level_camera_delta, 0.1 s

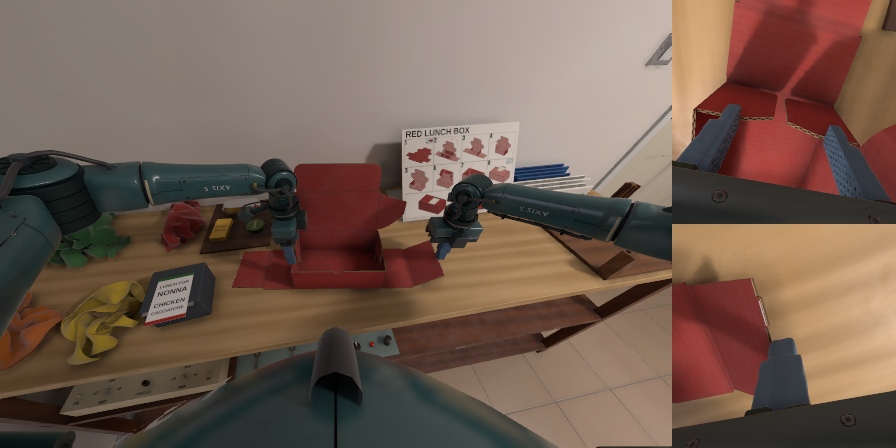R 285 482 384, 1 100 0, 100 -1 1, 0. L -113 448 382, 1 100 0, -3 0 100, 72. Base. Head 0 44. Camera 1339, 0 69 72, 100 0 0

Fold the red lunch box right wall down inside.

R472483502500500502500 L498515500496501500501 B500500500
